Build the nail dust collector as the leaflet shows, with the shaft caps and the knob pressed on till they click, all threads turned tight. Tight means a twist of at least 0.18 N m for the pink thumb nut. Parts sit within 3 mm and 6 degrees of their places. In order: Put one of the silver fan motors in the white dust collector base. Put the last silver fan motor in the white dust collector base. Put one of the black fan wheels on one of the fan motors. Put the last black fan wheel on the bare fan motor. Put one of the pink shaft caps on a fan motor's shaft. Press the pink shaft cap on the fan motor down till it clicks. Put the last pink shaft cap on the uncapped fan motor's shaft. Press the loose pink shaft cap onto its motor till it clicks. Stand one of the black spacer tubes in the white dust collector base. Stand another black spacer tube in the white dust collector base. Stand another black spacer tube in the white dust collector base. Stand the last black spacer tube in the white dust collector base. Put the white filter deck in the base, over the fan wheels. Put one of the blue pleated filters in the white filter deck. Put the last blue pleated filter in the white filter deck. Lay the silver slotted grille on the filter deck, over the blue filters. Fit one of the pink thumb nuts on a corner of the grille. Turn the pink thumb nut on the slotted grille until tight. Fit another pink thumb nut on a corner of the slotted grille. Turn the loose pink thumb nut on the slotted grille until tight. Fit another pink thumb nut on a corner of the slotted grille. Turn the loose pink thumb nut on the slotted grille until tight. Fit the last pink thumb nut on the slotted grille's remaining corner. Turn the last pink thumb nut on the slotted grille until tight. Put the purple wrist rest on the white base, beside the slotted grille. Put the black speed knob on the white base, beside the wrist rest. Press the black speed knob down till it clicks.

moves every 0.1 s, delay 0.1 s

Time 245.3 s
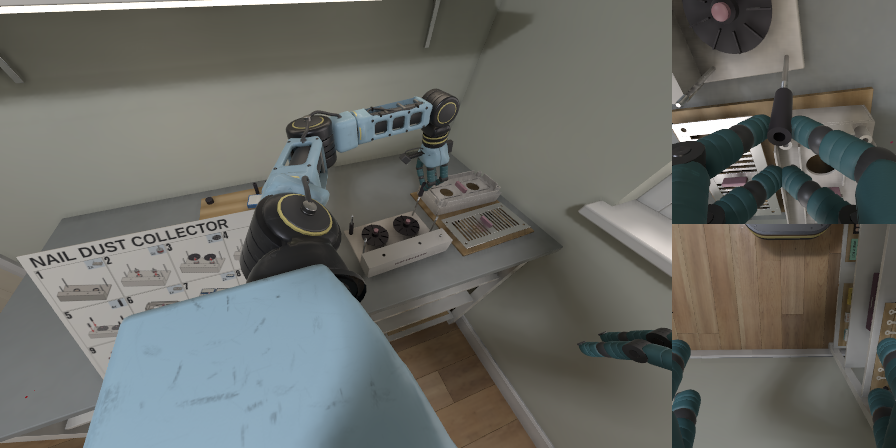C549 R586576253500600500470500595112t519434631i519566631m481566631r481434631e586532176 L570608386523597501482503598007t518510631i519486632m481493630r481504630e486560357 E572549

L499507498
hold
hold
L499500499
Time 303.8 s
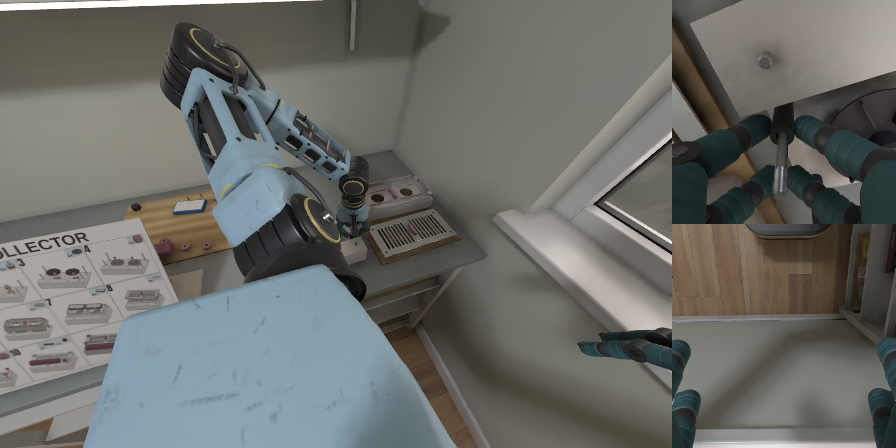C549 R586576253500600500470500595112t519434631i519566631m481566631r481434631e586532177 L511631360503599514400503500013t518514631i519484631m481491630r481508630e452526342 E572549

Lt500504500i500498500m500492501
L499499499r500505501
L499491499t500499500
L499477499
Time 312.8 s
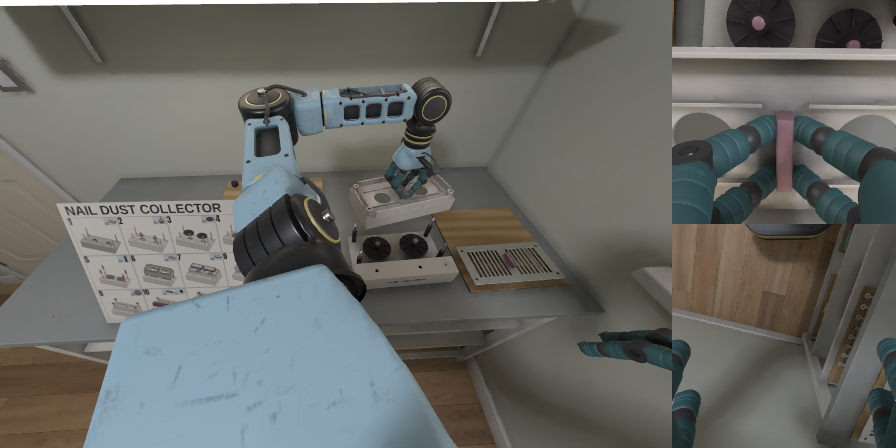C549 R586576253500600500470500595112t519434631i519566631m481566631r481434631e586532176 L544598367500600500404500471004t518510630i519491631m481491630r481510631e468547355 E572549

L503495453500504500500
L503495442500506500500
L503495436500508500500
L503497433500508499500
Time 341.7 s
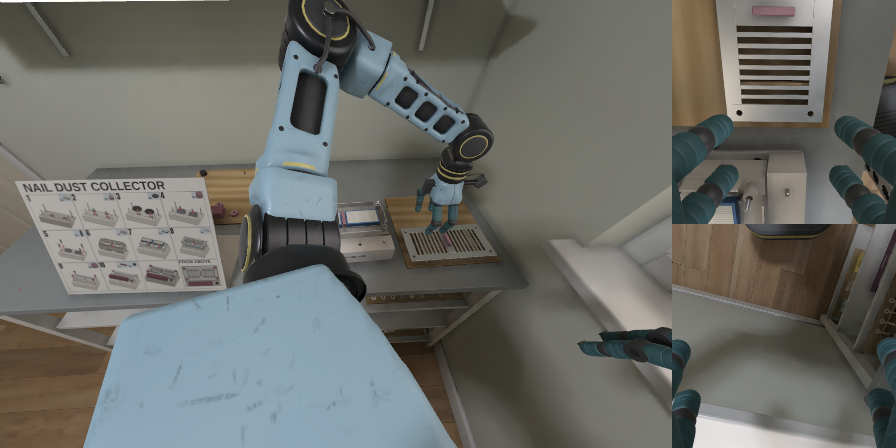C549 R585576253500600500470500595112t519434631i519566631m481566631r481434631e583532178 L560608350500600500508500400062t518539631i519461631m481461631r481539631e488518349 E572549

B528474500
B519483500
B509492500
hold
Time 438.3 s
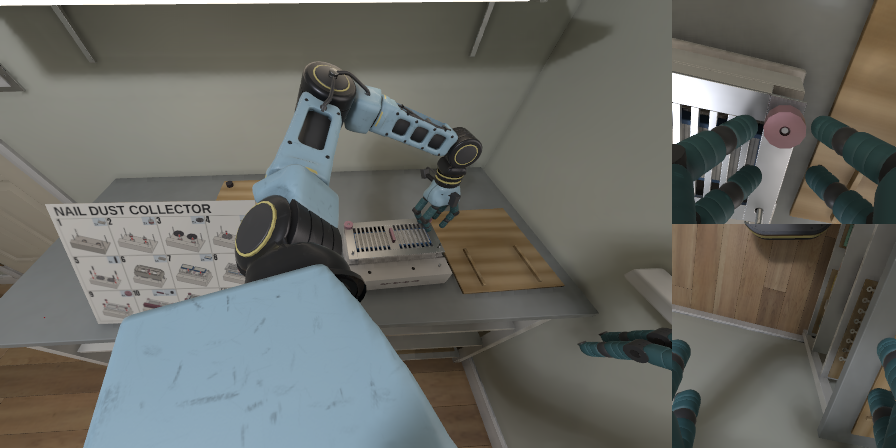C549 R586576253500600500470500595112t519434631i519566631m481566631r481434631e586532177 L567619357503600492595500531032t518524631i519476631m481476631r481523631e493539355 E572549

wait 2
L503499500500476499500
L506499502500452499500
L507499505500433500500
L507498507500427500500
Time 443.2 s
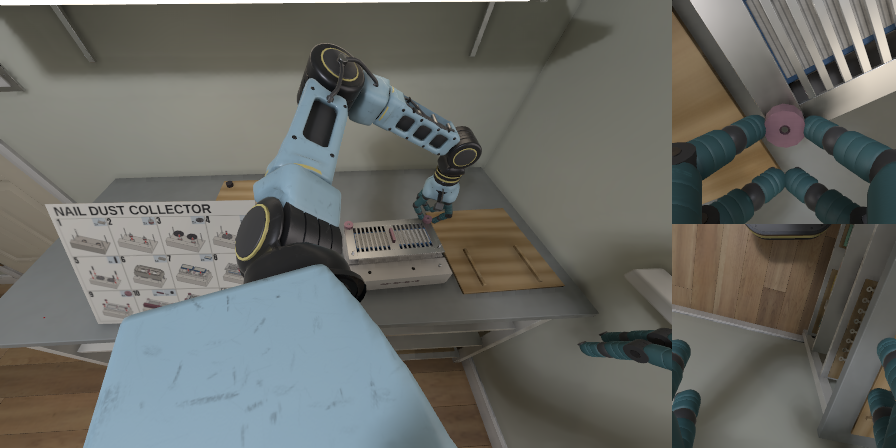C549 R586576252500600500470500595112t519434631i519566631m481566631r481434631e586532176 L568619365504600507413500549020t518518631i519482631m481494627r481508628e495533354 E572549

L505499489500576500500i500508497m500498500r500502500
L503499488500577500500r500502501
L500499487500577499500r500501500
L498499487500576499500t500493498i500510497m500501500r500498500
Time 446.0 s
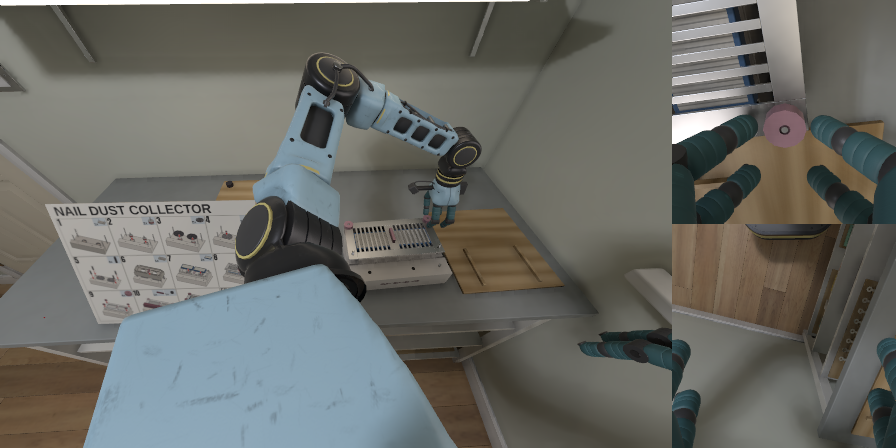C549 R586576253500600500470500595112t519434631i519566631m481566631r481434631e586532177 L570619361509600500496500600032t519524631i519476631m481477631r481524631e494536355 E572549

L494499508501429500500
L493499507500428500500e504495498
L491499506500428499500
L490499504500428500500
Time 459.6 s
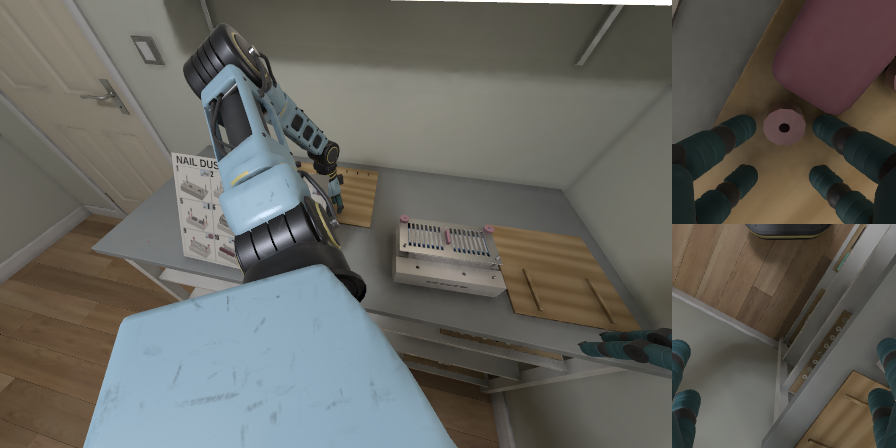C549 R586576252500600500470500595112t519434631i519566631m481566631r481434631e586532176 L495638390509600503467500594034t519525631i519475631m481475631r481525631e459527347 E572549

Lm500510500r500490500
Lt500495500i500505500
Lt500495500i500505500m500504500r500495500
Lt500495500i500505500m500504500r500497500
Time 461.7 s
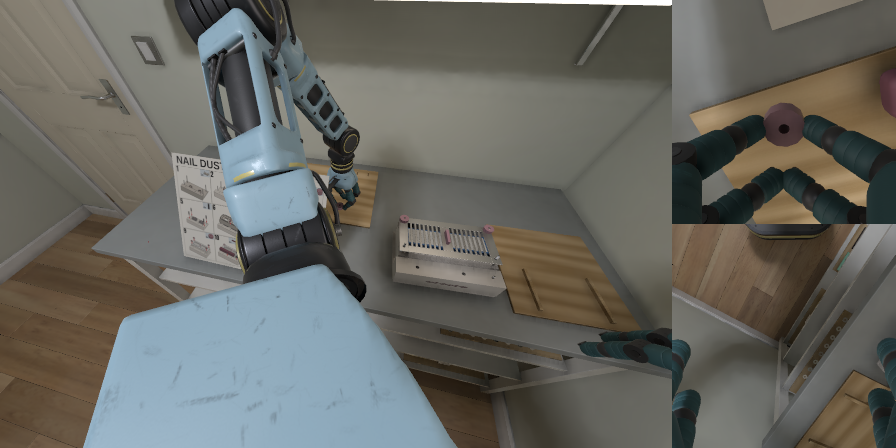C549 R586576253500600500470500595112t519434631i519566631m481566631r481434631e586532177 L506621381504600508411500546019t519517630i519482631m481494627r481506627e469509339 E572549

L523477473500451500500e496492492
L523477473500451500500e491498495
L523478473499450499500e488503499
L523479473500450499500e485509503
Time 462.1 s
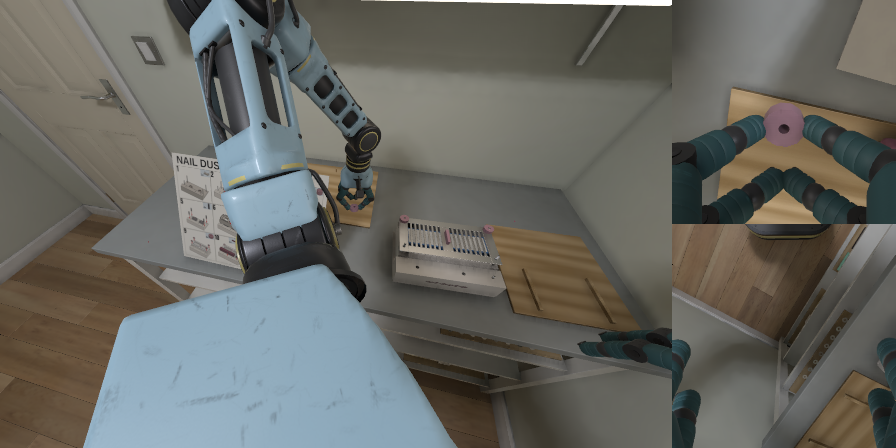C549 R586576253500600500470500595112t519434631i519566631m481566631r481434631e586532177 L513614372499600509400499492019t519517630i519482631m481494627r481506627e470505336 E572549

L523480472500450499500e485514507
L523480471500451500500e488516510
L523481471500451500500e497512509
L523483470500451499500
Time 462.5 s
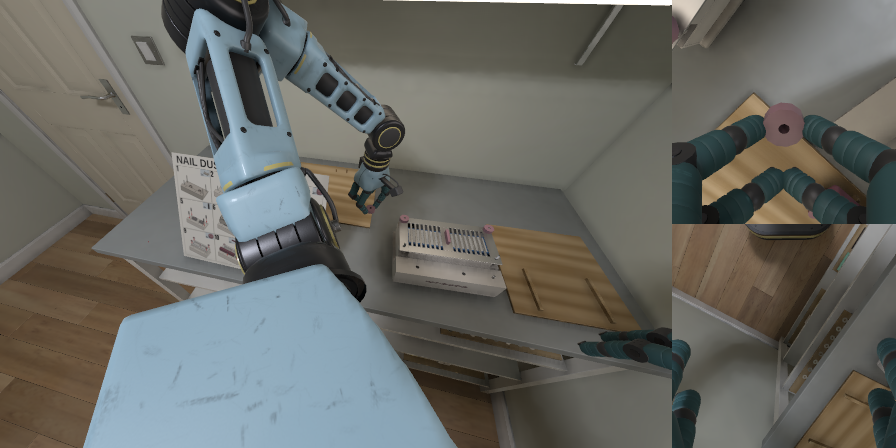C549 R586576253500600500470500595112t519434631i519566631m481566631r481434631e586532177 L521607363495600507420500440019t519517630i519482631m481494627r481506627e465508337 E572549

L523486469500450499500e513499505
L523489468500450499500e514501507
L523494466499450499500
L523498466499451499500
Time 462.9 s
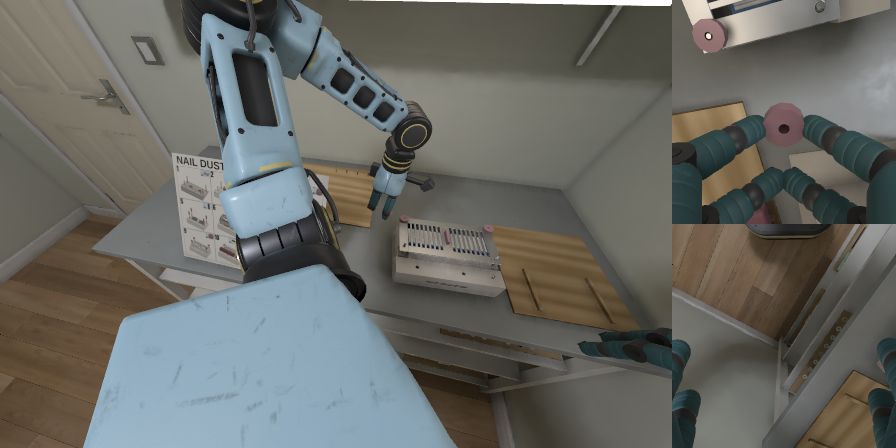C549 R586576253500600500470500595112t519434631i519566631m481566631r481434631e586532177 L529603353492600504465501406019t519517630i519482631m481494627r481506627e468508338 E572549

L523504466499451499500e523504509
L522510468500451500500e526504508
L521516470500451499500e529503506
L519521474500453499500e529504506
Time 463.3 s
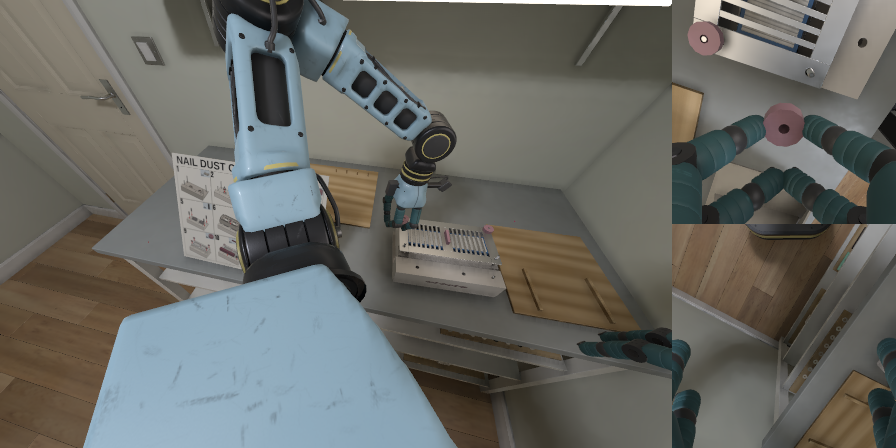C549 R586576253500600500470500595112t519434631i519566631m481566631r481434631e586532177 L537604342491600499520501402019t519517630i519482631m481494627r481506627e475509341 E572549

L514521480500460499500e522508509
L509520487499469499500
L504513493499481499500
hold
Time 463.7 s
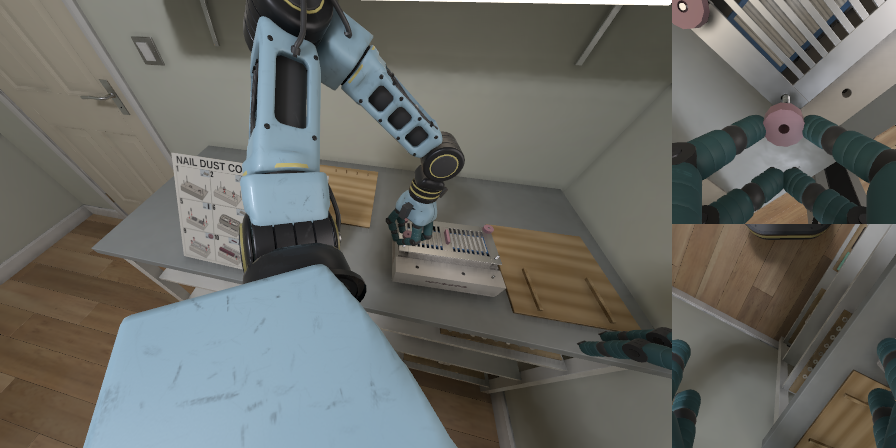C549 R586576253500600500470500595112t519434631i519566631m481566631r481434631e586532177 L541611336492600495560501420019t519517630i519482631m481494627r481506627e483510343 E572549

hold
hold
hold
hold
L499504499
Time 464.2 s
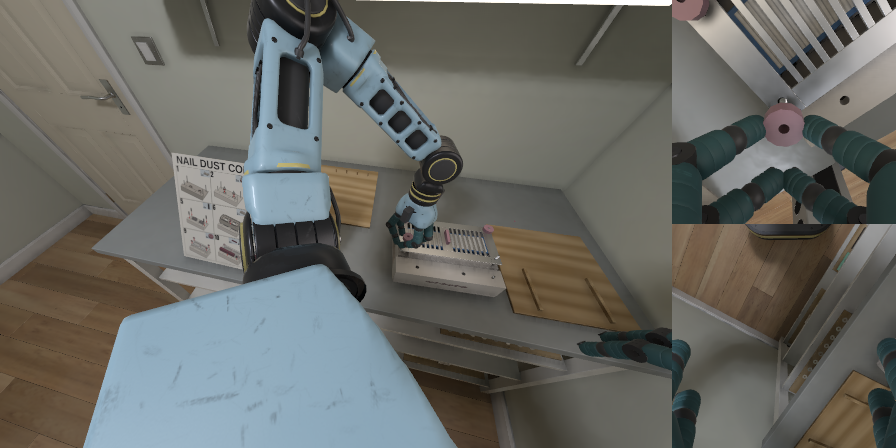C549 R586576253500600500470500595112t519434631i519566631m481566631r481434631e586532177 L541612336493600494564500423019t519517630i519482631m481494627r481506627e484511343 E572549

L499509499
L498512499
L499513499
L499512499
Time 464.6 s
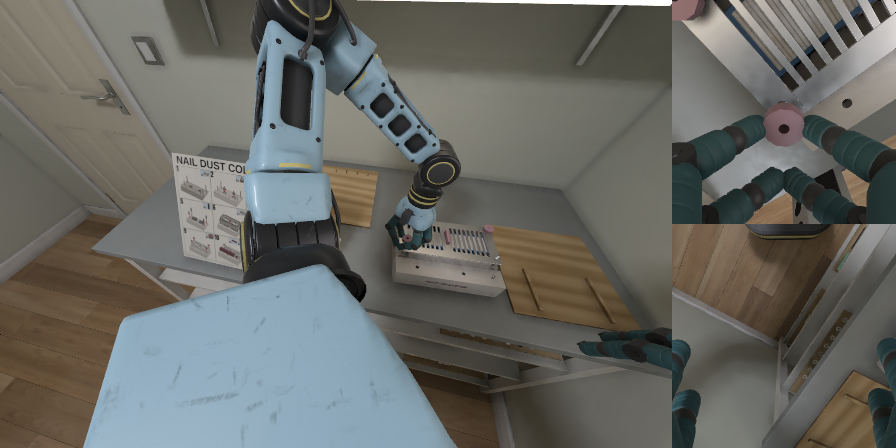C549 R586576253500600500470500595112t519434631i519566631m481566631r481434631e586532177 L541615336493600494564500423019t519517630i519482631m481494627r481506627e485512344 E572549

L499511499
L499507499
hold
hold
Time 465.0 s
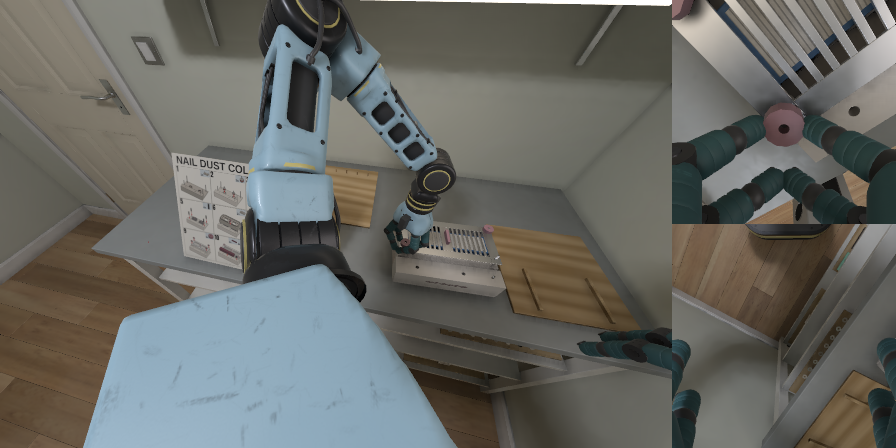C549 R586576253500600500470500595112t519434631i519566631m481566631r481434631e586532177 L541619336493600494564500423019t519517630i519483631m481494627r481506627e487514345 E572549

hold
L497500501500522500500
L496500505500545500500
L496500508500563500500e493511507
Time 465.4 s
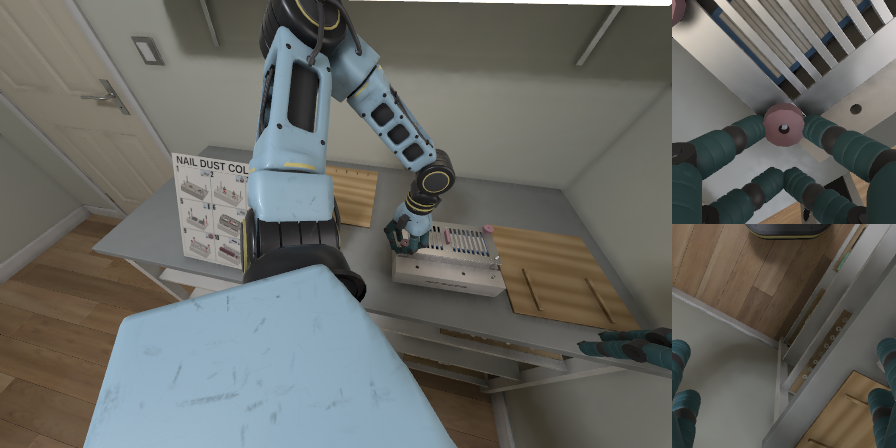C549 R586576253500600500470500595112t519434631i519566631m481566631r481434631e586532177 L541619336493600495555500416019t519517630i519482631m481494627r481506627e487514345 E572549

L497500509500569500500e494511507
L499500509501571500500e495510506
L502500509501571500500e495511506
L504500509501572500500e495510506
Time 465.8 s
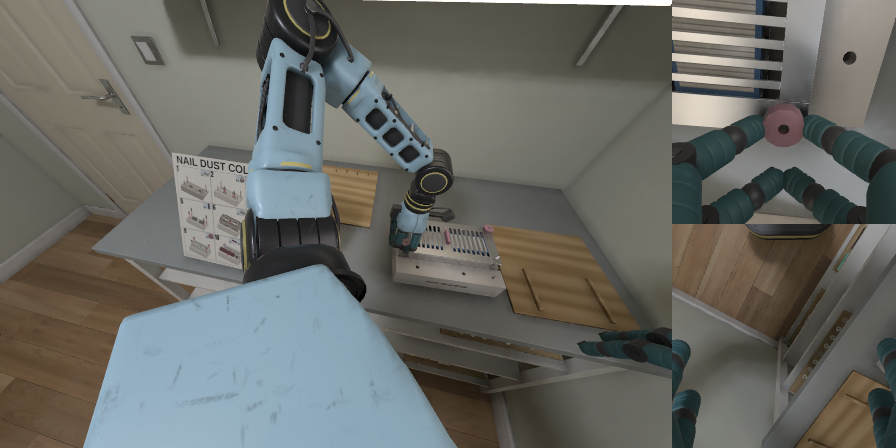C549 R586576253500600500470500595112t519434631i519566631m481566631r481434631e586532177 L541619340492600503470500404019t519517630i519482631m481494627r481506627e484518348 E572549

L506500508500572500500e495510506
L507500506500572501500e497509505
L508500504500571500500
L509500502501571500500
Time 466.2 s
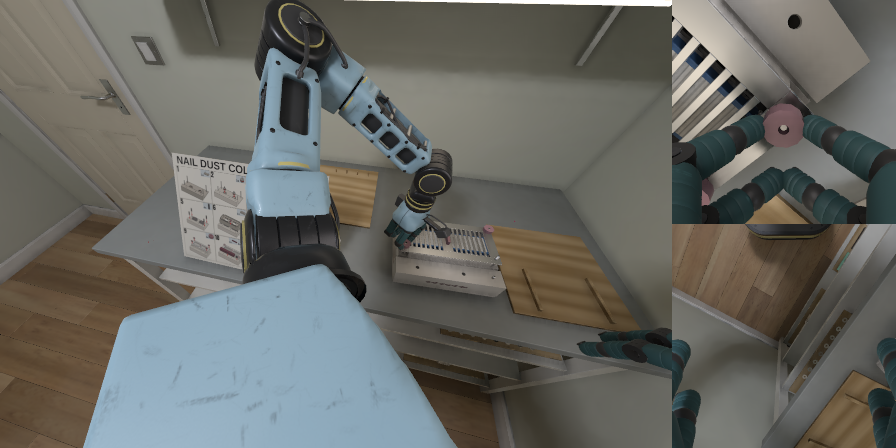C549 R586576253500600500470500595112t519434631i519566631m481566631r481434631e586532177 L543619343496600507415500448019t519517630i519482631m481494627r481506627e483521349 E572549

L510500500501571500500
L510500498501572500500e497509504
L510500496501572500500e497509504
L509500493500572500500e496510504
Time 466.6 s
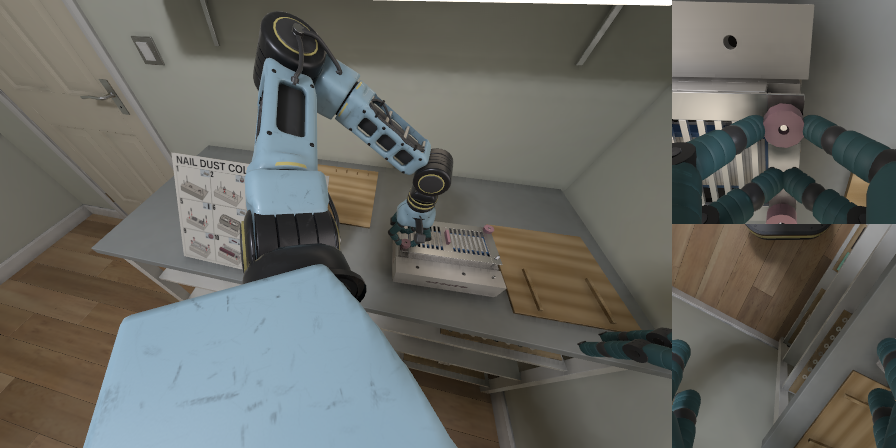C549 R586576253500600500470500595112t519434631i519566631m481566631r481434631e586532177 L547619343503600508407500536019t519517630i519482631m481494627r481506627e480525351 E572549

L508500491500572500500e496511504
L506500490500571500500e496511504
L504500489500571500500e496511504
L502500488500571500500e496512504
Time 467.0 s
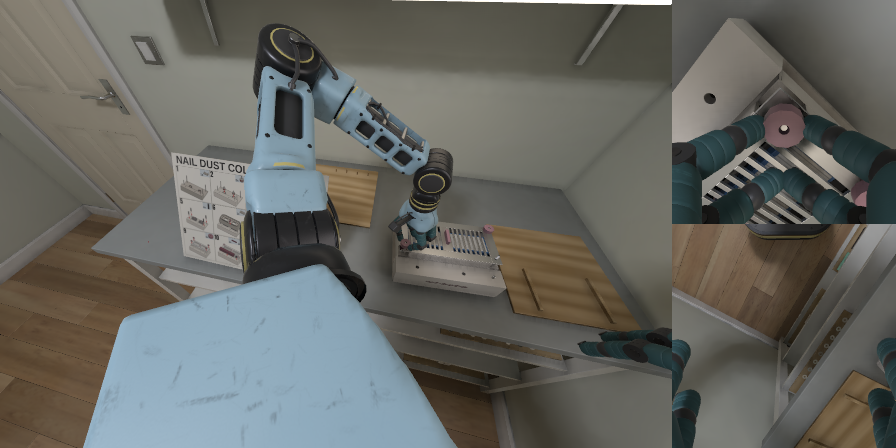C549 R586576253500600500470500595112t519434631i519566631m481566631r481434631e586532177 L549619341508600504453500588019t519517630i519482630m481494627r481506627e479527352 E572549

L500500487500572500500e496512504
L498500488500572500500e496512504
L495500488500571500500e496512504
L493500489500571499500e496512503
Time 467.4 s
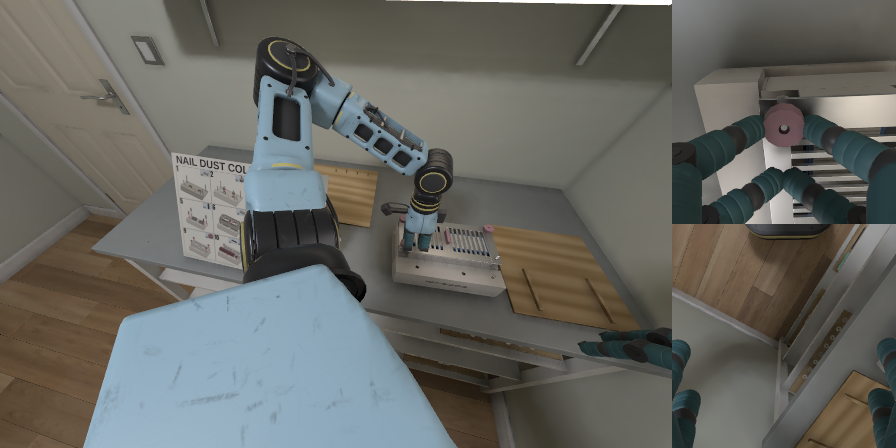C549 R586576253500600500470500595112t519434631i519566631m481566631r481434631e586532177 L549619337508600497533500594019t519517630i519482630m481494627r481506627e477531353 E572549

L492500490500571499500e495512503
L490500492500572500500e498509502
L489500494500568500500t500493498i500512496m500505498r500495498
L492500496500549500500t500497499i500504499m500502499r500498499
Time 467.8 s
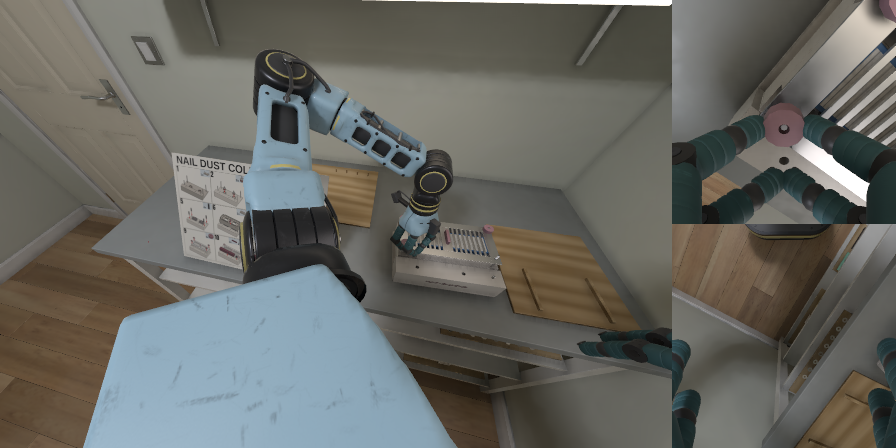C549 R586576253500600500470500595112t519434631i519566631m481566631r481434631e586532177 L547619334504600492591500541019t519517630i519482630m481494627r481506627e476535354 E572549

L495500498500527500500t500501500i500499500m500499500r500501500
Lt500503500i500497500m500497500r500503500
Lt500505500i500495500m500495500r500505500
Lt500507500i500493500m500488502r500512502
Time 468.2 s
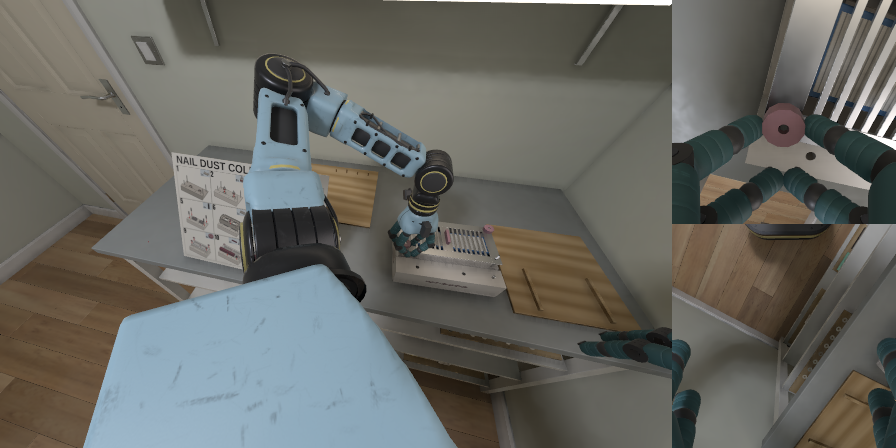C549 R586576253500600500470500595112t519434631i519566631m481566631r481434631e586532177 L546619334501600492600500509023t519520631i519480631m481492628r481508628e476536355 E572549

Lt499504500i500495500m500487503r500513503
Li500499500m500489503r500512503
Lm500493502r500508502
Li500501500m500496501
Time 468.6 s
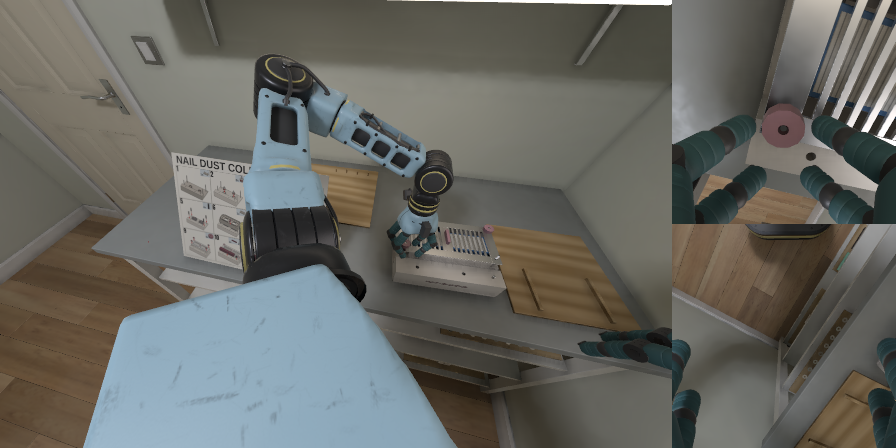C549 R586576253500600500470500595112t519434631i519566631m481566631r481434631e586532177 L546619334501600492600500509033t518524631i519475631m481480630r481520630e476536355 E572549

hold
Lm500498500
Lr500501500
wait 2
L502499500500477500500
L505499501500453500500e503494499
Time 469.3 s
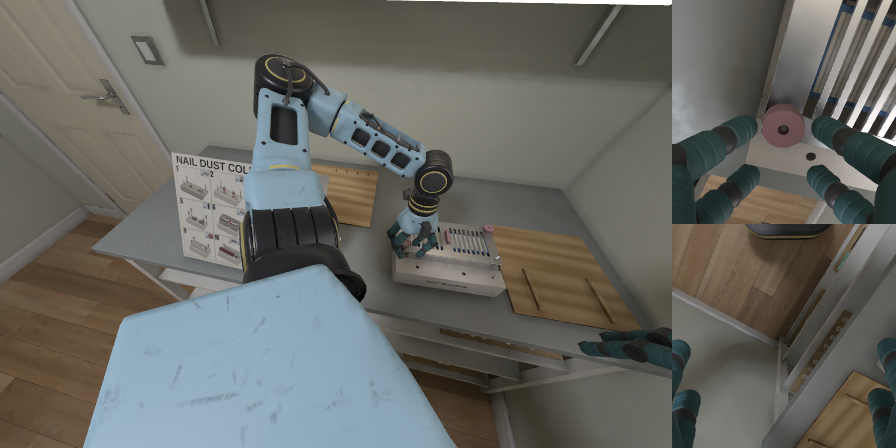C549 R586576253500600500470500595112t519434631i519566631m481566631r481434631e586532177 L546619334501600492600500509032t518524631i519476631m481476631r481524631e476536355 E572549

L508499503500435500500e505490498
L508499505500428500500
L507499507500427500500
L504499508500426499500
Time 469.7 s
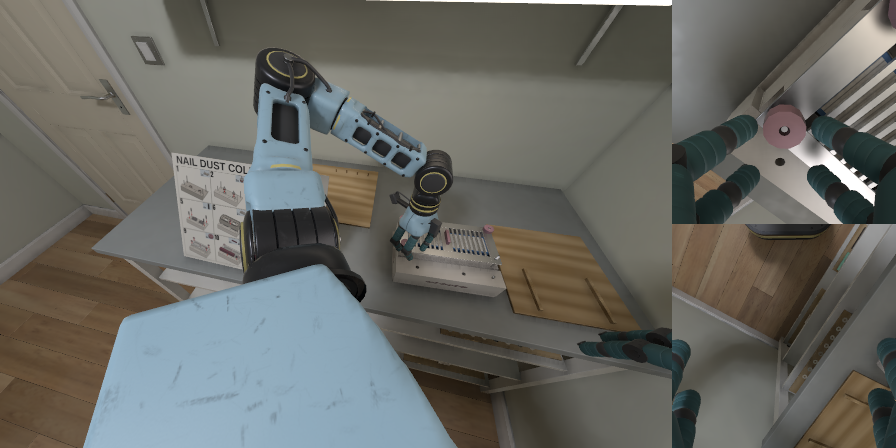C549 R586576253500600500470500595112t519434631i519566631m481566631r481434631e586532177 L548619336506600494569500572032t518524631i519476631m481476631r481524631e477533354 E572549

L502499509500426499500e504489497
L500498510500426499500e506486496
L498499509500426500500
L496499509500426500500
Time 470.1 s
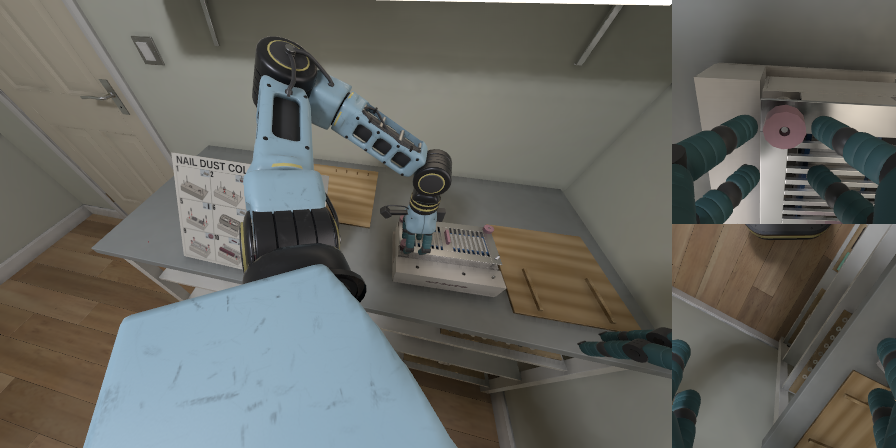C549 R586576253500600500470500595112t519434631i519566631m481566631r481434631e586532177 L549619339509600500502500600032t518524631i519476631m481476631r481524631e478530353 E572549

L494499508500426500500e507489496
L492499507500426500500e507488496
L490499506500426500500e507488495
L489499504500426500500
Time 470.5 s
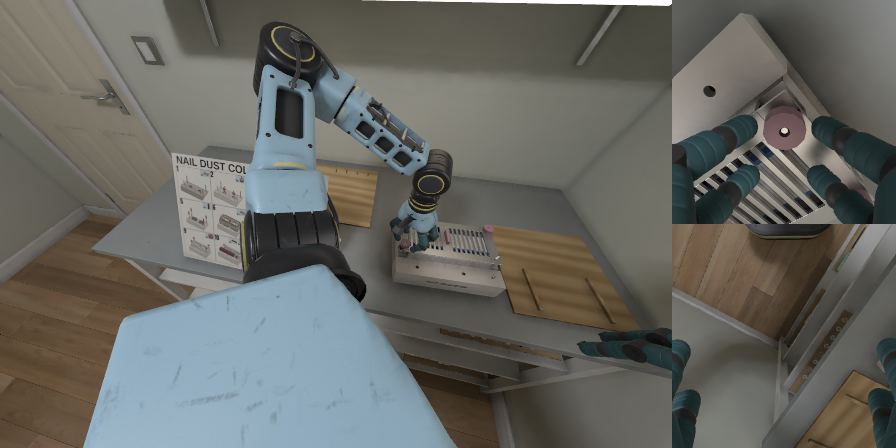C549 R586576253500600500470500595112t519434631i519566631m481566631r481434631e586532177 L548619342505600507420500560032t518524631i519476631m481476631r481524631e480525351 E572549

L488499501501426500500
L488498499501426500500
L488498496501426500500e507490496
L489499494500426500500e507490496
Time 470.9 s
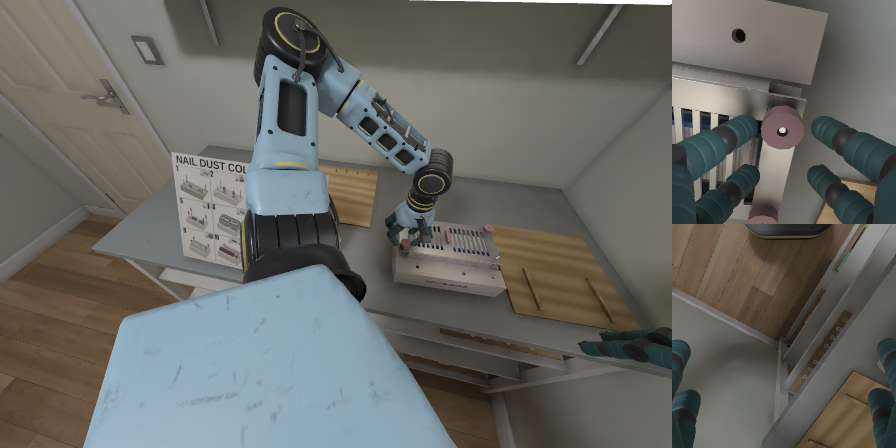C549 R586576253500600500470500595112t519434631i519566631m481566631r481434631e586532177 L544619343498600509402500479032t518524631i519476631m481476631r481524631e482522350 E572549

L490499492500426500500e508490495
L492499491500429500500t500496500i500504500m500504500r500495500e507491496
L495499493500449500500
L497499496500472500500t500496500i500504500m500504500
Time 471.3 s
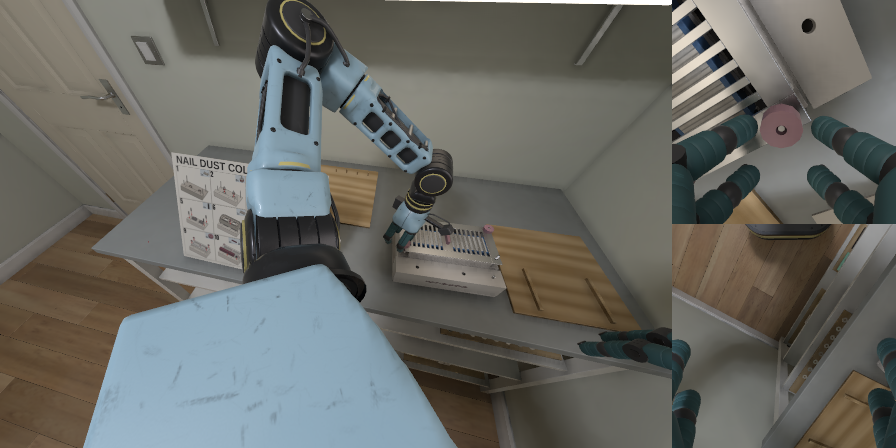C549 R586576253500600500470500595112t519434631i519566631m481566631r481434631e586532177 L541619341493600505441500419031t518524631i519476631m481476631r481523631e483519349 E572549

Lt500496500i500504500m500504500r500496500
Lt500496500i500504500m500504500
Lt500498500i500504499m500504499r500496499
Lt500496498i500510497m500508497r500491497
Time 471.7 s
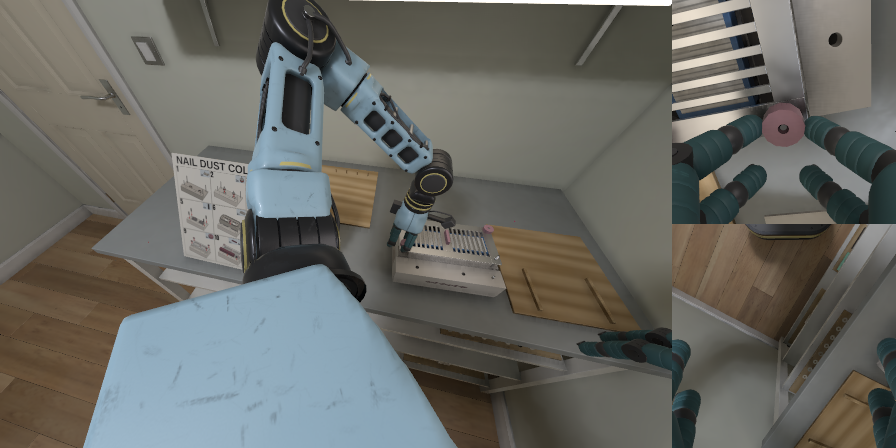C549 R586576253500600500470500595112t519434631i519566631m481566631r481434631e586532177 L540619340492600503463500407023t518519631i519480631m481481631r481518631e484519348 E572549

Lt500492497i500516494m500513495r500486494
Lr500487495
Lt500490497i500517494m500510496r500490496
Lm500506498
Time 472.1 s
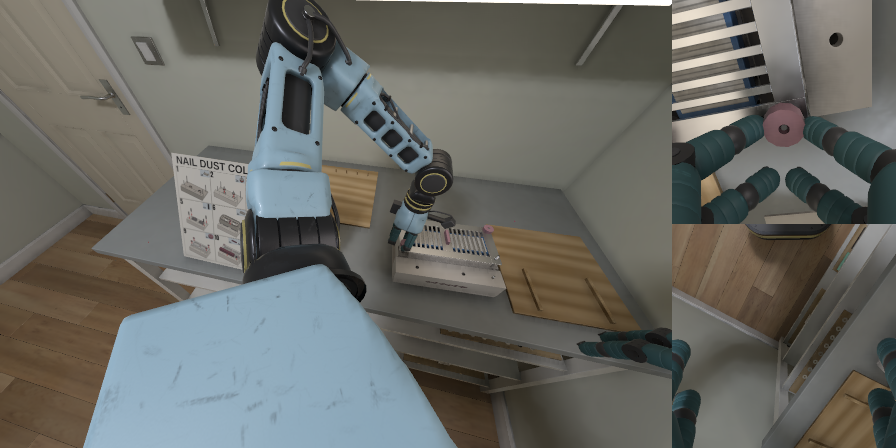C549 R586576253500600500470500595112t519434631i519566631m481566631r481434631e586532177 L540619340492600503463500407020t518518630i519482631m481492627r481507627e484519348 E572549

hold
L499499498m500504499r500496499
hold
Lt500492498i500515495m500502499r500497499
L500499500500513500500t500493498i500513496m500501500r500499500
L502499503500536500500t500494498i500512496
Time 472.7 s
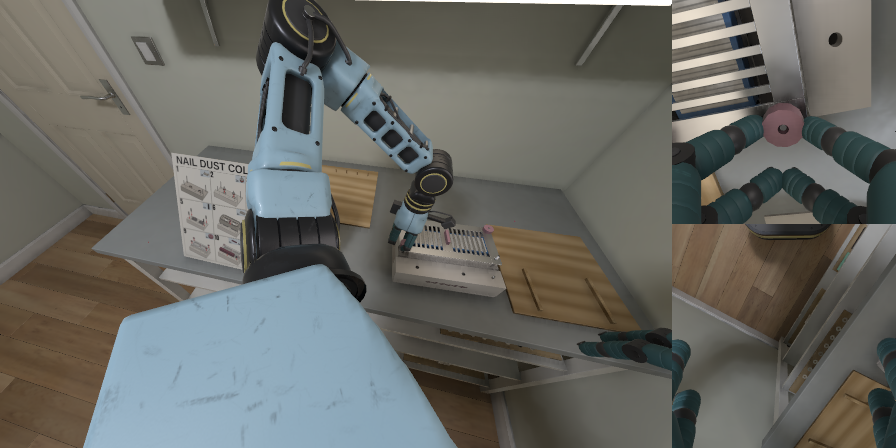C549 R586576253500600500470500595112t519434631i519566631m481566631r481434631e586532177 L540619340492600503463500407019t518517630i519481631m481493627r481506627e484519348 E572549

L504499505500557500500t500495498i500511496m500499500r500501500e496508504
L507499506500570499500t500496499i500510497m500498501r500502501e495509504
L509499505500575500500t500497499i500509497r500503501e495509504
L510499502500576500500e494510505
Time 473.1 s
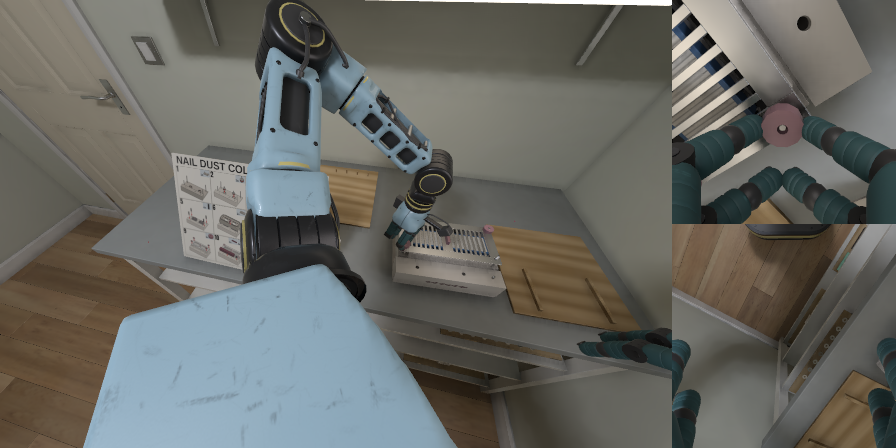C549 R586576253500600500470500595112t519434631i519566631m481566631r481434631e586532177 L542619342495600507415500447020t518517630i519481631m481491628r481507628e482522350 E572549

L510499500501576500500e494511505
L510499497501577500500e495510505
L510500495500577500500e495511505
L509499493500577500500e495511504
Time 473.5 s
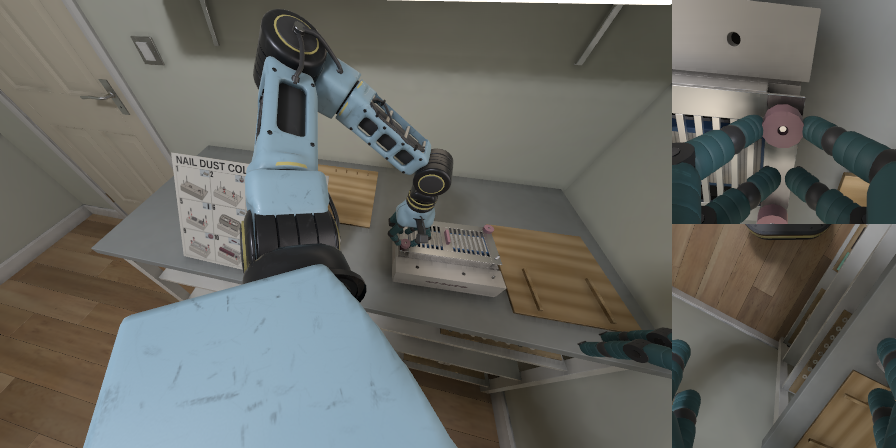C549 R586576253500600500470500595112t519434631i519566631m481566631r481434631e586532177 L546619343502600508405500530020t518517630i519481631m481490629r481509628e480525351 E572549

L508499491500577500500t500495499i500510497r500499500e495512504
L506499489500576499500t500494498i500511497m500502499r500497499e495512504
L503499488500576499500e495512504
L501499487500576500500e496511504
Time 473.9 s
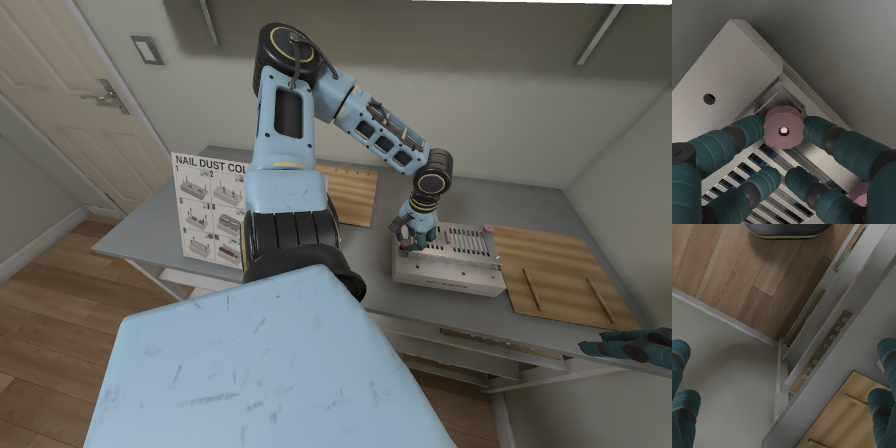C549 R586576253500600500470500595112t519434631i519566631m481566631r481434631e586532177 L549619341507600504452500588020t518518631i519482631m481490629r481508628e479527352 E572549

L498500487500576500500i500509497m500501500r500500501e496513504
L496500487500576500500m500499500e496513504
L494499488500576500500t500494499i500508498r500501501e495513504
L492499490500576500500i500507498r500501500e497512503
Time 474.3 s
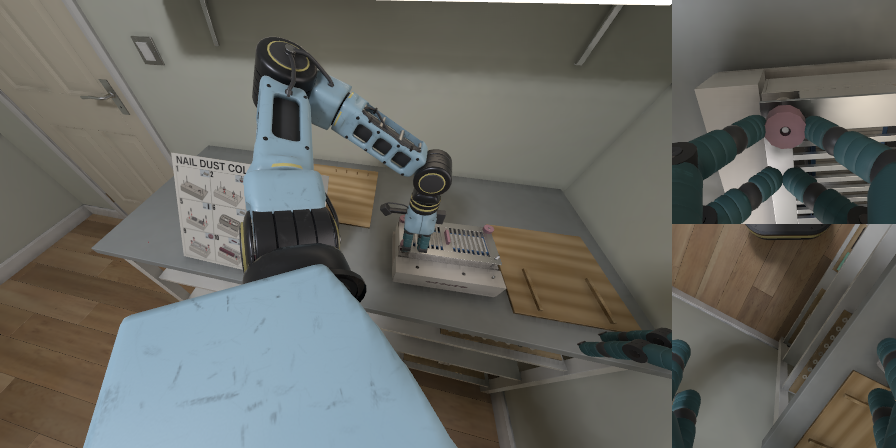C549 R586576253500600500470500595112t519434631i519566631m481566631r481434631e586532177 L549619337508600497536500593019t518518631i519483631m481492628r481507628e477531353 E572549

L490499492500576500500t500495499m500499501e496512503
L489500493500576500500i500506498m500498501r500502500e498509502
L490500496500564500500t500498499i500503499m500499500r500501500
L492500497500541500500t499500500i500501500m500501499r500499500
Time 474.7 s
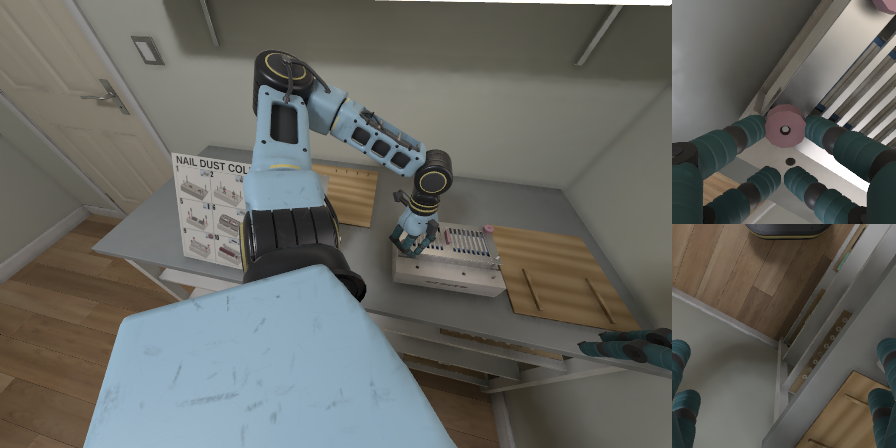C549 R586576253500600500470500595112t519434631i519566631m481566631r481434631e586532177 L546619334503600492595500533020t519518631i519483631m481490629r481508629e476535354 E572549

Lt500502500i500498500m500499499r500501500
Lt500504500i500496500m500496500r500504500
L499499499t500506500i500493500m500491501r500512501
Lt500506500i500495500m500489502r500513502
